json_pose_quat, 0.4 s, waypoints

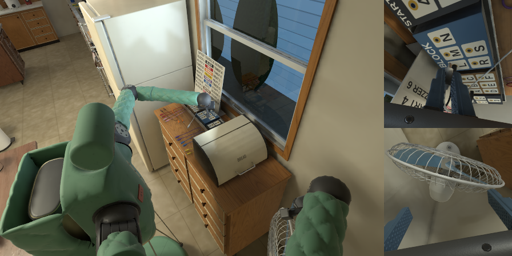R 622 -394 429, 0 0 -100, 0 100 0, 110. L 666 613 131, 27 49 -83, -91 42 -4, 10. Base. Camera 279 -584 1142, 15 72 -68, 95 -29 -9
{"right": {"position": [0.622, -0.394, 0.429], "rotation": [0.001, 0.000, -1.000, 0.000], "gripper": 0.110}, "left": {"position": [0.666, 0.613, 0.131], "rotation": [0.256, -0.520, 0.803, 0.138], "gripper": 0.010}, "base": [0.000, 0.000, 0.000]}

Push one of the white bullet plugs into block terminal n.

{"right": {"position": [0.622, -0.394, 0.428]}, "left": {"position": [0.694, 0.605, 0.100], "rotation": [0.351, -0.468, 0.783, 0.210], "gripper": 0.000}}
